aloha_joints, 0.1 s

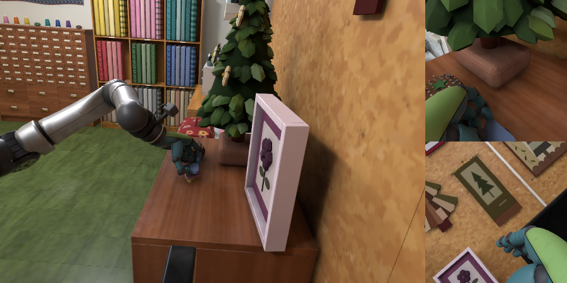R joints 58 52 -15 142 47 -58 121, 420 -117 188, 34 94 2, 89 -33 31, 96, tips 15 -12 123, 21 106 124, 4 106 125, -13 107 122, -28 104 102. L joints -43 128 58 103 70 -97 140, 585 385 24, 54 0 -84, -1 -100 -1, 24, tips 16 -19 107, 16 -74 108, 6 -44 68, -10 -41 60, -22 -41 54. Camera 927 -227 397, -40 83 -38, 89 45 6
[-0.752, 2.229, 1.020, 1.790, 1.217, -1.688, 2.438, 0.25, 0.016, -0.019, 0.107, 0.016, -0.074, 0.108, 0.006, -0.044, 0.068, -0.010, -0.041, 0.060, -0.022, -0.041, 0.054, 1.018, 0.899, -0.258, 2.483, 0.822, -1.007, 2.105, 1.00, 0.015, -0.012, 0.123, 0.021, 0.106, 0.124, 0.004, 0.106, 0.125, -0.013, 0.107, 0.122, -0.028, 0.104, 0.102]

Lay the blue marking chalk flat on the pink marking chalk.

[-0.752, 2.230, 1.020, 1.790, 1.218, -1.688, 2.438, 0.21, 0.016, -0.022, 0.106, 0.017, -0.071, 0.107, 0.006, -0.044, 0.068, -0.010, -0.041, 0.060, -0.021, -0.041, 0.054, 1.018, 0.899, -0.258, 2.483, 0.822, -1.007, 2.105, 1.00, 0.015, -0.012, 0.123, 0.021, 0.106, 0.124, 0.004, 0.106, 0.125, -0.013, 0.107, 0.122, -0.028, 0.104, 0.102]
